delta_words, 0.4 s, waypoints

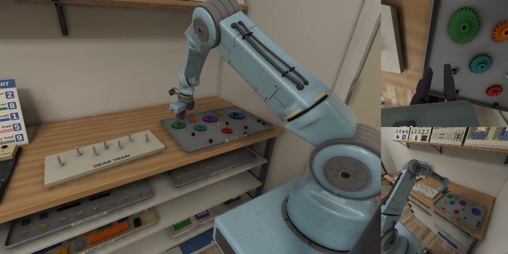R -34 366 817, -17 98 11, 56 0 83, 24. Camera 455, 1 45 89, 100 -1 0

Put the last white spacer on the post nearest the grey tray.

R right 152 down 1 away 69 tipaway 3 cw 14 tipleft 3
